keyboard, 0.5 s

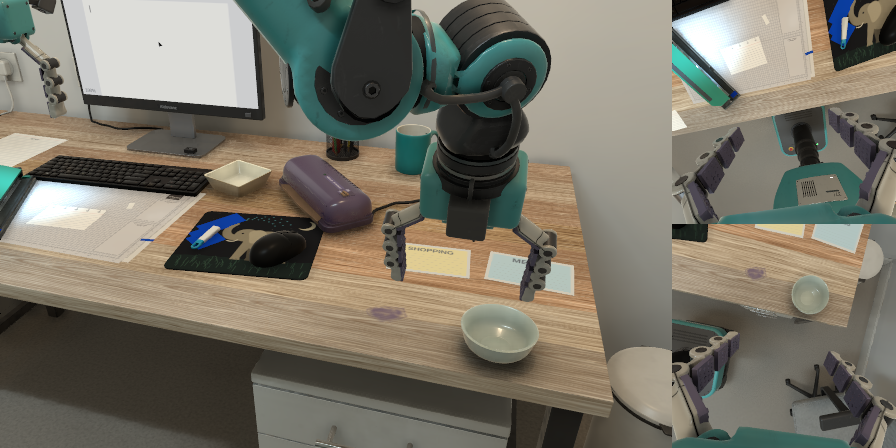R 127 333 474, 8 95 29, 96 0 -28, 116. L -470 259 814, 0 100 0, 96 0 -28, 116. Camera 520, 0 49 87, 100 1 0

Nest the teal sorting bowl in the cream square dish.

R> d57 f54 w69 i8 l2
